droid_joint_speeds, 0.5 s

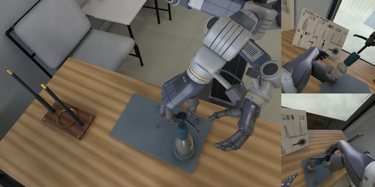R joints -67 91 57 71 -102 -93 41, 531 -12 299, 3 6 -100, 67 -74 -2, 23, tips 15 28 124, 25 66 126, 6 66 125, -11 43 56, -22 42 51. L joints -85 57 105 128 5 -68 2, 479 73 162, 46 -73 -50, -85 -53 0, 75, tips 15 -2 124, 21 -92 126, 4 -91 125, -12 -91 122, -28 -93 107. Torso joints 554. Base. Camera 773 108 842, -40 -39 -83, -46 87 -19

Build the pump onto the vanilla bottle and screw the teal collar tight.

[-0.04, 0.14, -0.03, 0.14, -0.03, 0.03, -0.17, 0.39, 0.000, -0.035, 0.000, -0.002, 0.035, 0.000, 0.000, 0.036, 0.000, 0.001, -0.006, 0.015, 0.000, 0.000, 0.006, 0.06, 0.00, -0.05, 0.08, -0.03, -0.13, 0.02, 0.22, 0.000, 0.000, 0.000, 0.000, 0.000, 0.000, 0.000, 0.000, 0.000, 0.000, 0.000, 0.000, 0.000, 0.000, 0.000, -0.010, 0.000, 0.000, 0.000]
